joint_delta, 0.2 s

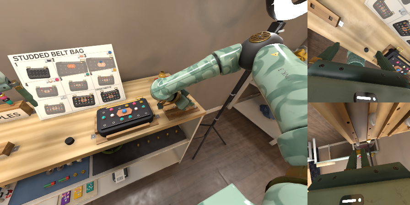R joints 117 34 -126 109 132 -142 37, 477 -341 905, 0 -80 -60, 100 0 0, 13. L joints 104 47 -73 84 143 -139 111, 563 309 1021, 0 0 -100, 35 -94 0, 110. Torso joints 244. Base. Camera 183 -30 1282, 67 -27 -70, -37 -93 0

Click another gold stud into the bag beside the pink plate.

R534492518490549503496494 L501500500500501500500500 B500500500
